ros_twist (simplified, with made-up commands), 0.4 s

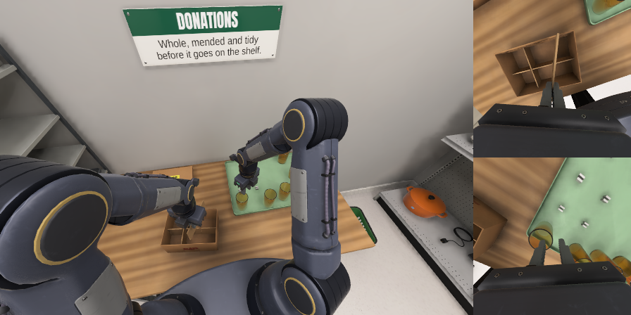R 448 -174 124, -1 1 -100, 53 -85 -2, 26. L 329 66 176, 0 0 -100, -54 -84 0, 2. Base. Head -15 47. Camera 49 -22 799, 65 -18 -74, -26 -96 0

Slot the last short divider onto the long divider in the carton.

right_twist: {linear: {x: 0.000, y: 0.000, z: 0.001}, angular: {x: 0.00, y: 0.00, z: 0.00}}
right_gripper: {position: 0.026}
left_twist: {linear: {x: 0.000, y: 0.000, z: -0.052}, angular: {x: 0.00, y: 0.01, z: 0.01}}
left_gripper: {position: 0.000}
cmd_vel: {linear: {x: 0.000, y: 0.000}, angular: {z: 0.000}}
head: {pan: 0.00, tilt: 0.00}
